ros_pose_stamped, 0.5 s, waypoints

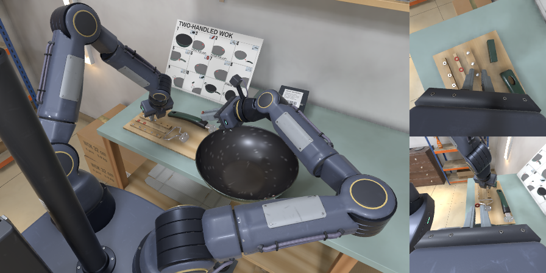R 448 -19 202, 0 87 -49, 100 0 -1, 11. L 512 259 40, 23 42 -88, 88 -48 0, 17. Base. Camera -153 -374 746, 63 38 -67, 52 -85 0
right_pose: {position: {x: 0.4482, y: -0.0189, z: 0.2021}, orientation: {x: -0.611, y: -0.609, z: -0.356, w: 0.360}}
right_gripper: {position: 0.0106}
left_pose: {position: {x: 0.5121, y: 0.2594, z: 0.0400}, orientation: {x: -0.832, y: -0.496, z: -0.212, w: 0.128}}
left_gripper: {position: 0.0168}
base: {forward: 0.0000, left: 0.0000, turn_left: 0.000}

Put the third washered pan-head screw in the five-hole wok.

right_pose: {position: {x: 0.4482, y: -0.0188, z: 0.2021}, orientation: {x: -0.611, y: -0.609, z: -0.356, w: 0.360}}
right_gripper: {position: 0.0089}
left_pose: {position: {x: 0.5132, y: 0.2605, z: 0.0365}, orientation: {x: -0.831, y: -0.496, z: -0.217, w: 0.127}}
left_gripper: {position: 0.0128}
base: {forward: 0.0000, left: 0.0001, turn_left: 0.000}
